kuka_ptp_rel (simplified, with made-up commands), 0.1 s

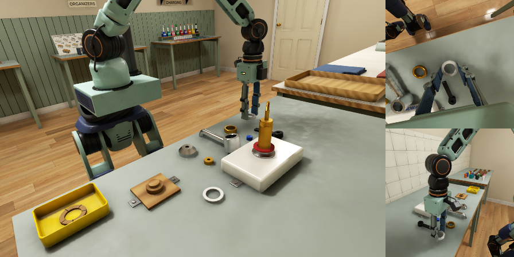R joints -28 40 21 100 -20 42 59, 400 350 47, 1 0 -100, 0 100 0, 47. Torso joints 385. Base. Camera 862 -307 374, -70 57 -44, 65 75 -6

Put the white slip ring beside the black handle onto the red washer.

PTP_REL {A1 0.68, A2 -2.16, A3 0.77, A4 -0.56, A5 1.14, A6 2.62, A7 -0.98}
GRIP(36.9)
